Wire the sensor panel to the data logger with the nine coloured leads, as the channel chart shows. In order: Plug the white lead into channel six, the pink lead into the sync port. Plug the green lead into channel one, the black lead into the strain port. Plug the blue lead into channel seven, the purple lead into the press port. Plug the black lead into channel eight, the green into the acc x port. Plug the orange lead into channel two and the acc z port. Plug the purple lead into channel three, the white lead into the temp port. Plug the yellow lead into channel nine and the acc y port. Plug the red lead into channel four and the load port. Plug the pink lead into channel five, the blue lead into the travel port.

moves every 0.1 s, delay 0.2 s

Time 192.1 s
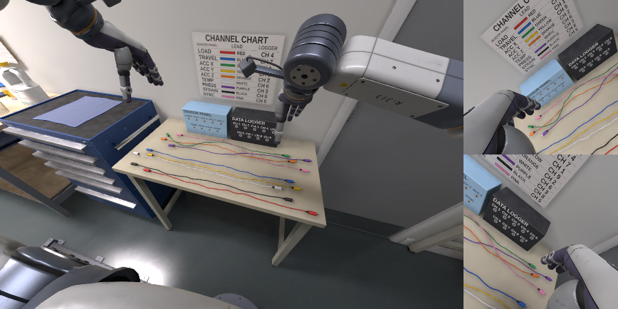C543 R533560344500600500528500596096t515488623i521606624m504606625r487607622l472604602e601529287 L443536352500600500472500404096t515512623i521394624m504394625r487393622l472396602e377512275 E517543

hold
B500504500
B500513500
B500527499
B500540499
B500552499
B500559498
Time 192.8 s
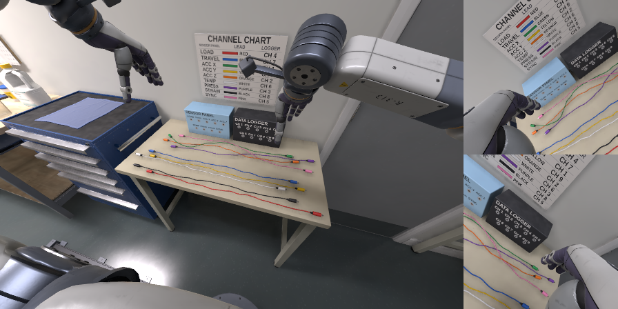C543 R533560344499600500528500596096t515488623i521606624m504606625r487607622l472604602e602529287 L443536352499600500472500404096t515512623i521394624m504394625r487393622l472396602e377512275 E517543

B500564498
B500565498
B500564498
B499560498
B499553499
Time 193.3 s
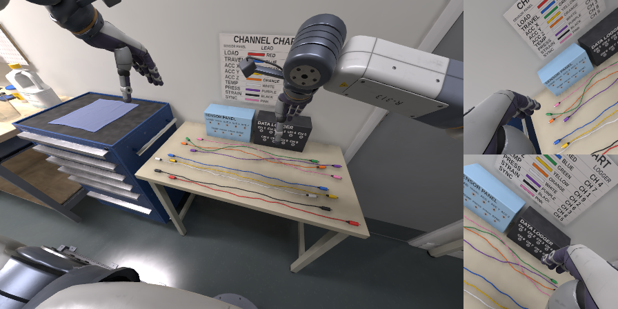C543 R533560344500600500528500596096t515488623i521606624m504606625r487607622l472604602e605529286 L443536352500600500472500404096t515512623i521394624m504394625r487393622l472396602e380512274 E517543

B500543499
B500531499
B500517499
hold
hold
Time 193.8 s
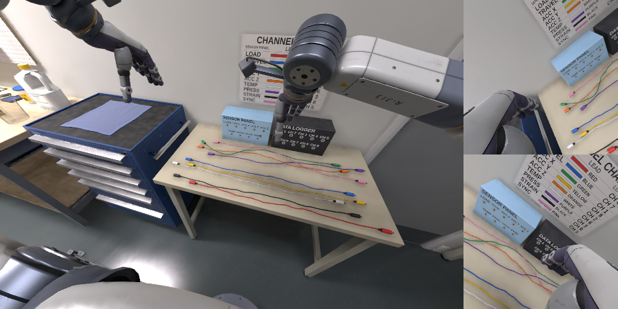C543 R533560344501600500528500596096t515488623i521606624m504606625r487607622l472604602e603529286 L443537352500600500472500404096t515512623i521394624m504394625r487393622l472396602e379512274 E517543

hold
hold
hold
hold
hold
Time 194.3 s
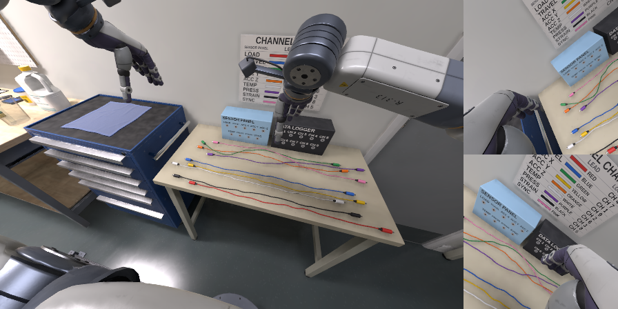C543 R533560344500600500528500596096t515488623i521606624m504606625r487607622l472604602e601529287 L443536352500600500472500404096t515512623i521394624m504394625r487393622l472396602e377512275 E517543

hold
hold
R500503500 L500503500
R499509500e500509500 L499509500e500509500
R500516500e500517500 L499516500e500517500
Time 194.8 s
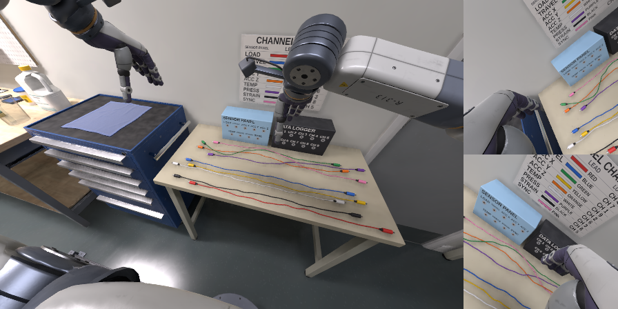C543 R533560344500600500528500596096t515488623i521606624m504606625r487607622l472604602e601529287 L443536352500600500472500404096t515512623i521394624m504394625r487393622l472396602e377512275 E517543

R500522500e500523500 L500522500e500523500
R500526501e501524500 L501527501e499524500
R500528500e501525500 L501528500e499525500
R500527500e501525500 L500527500e499525500
R500524500e500524500 L499524500e500524500
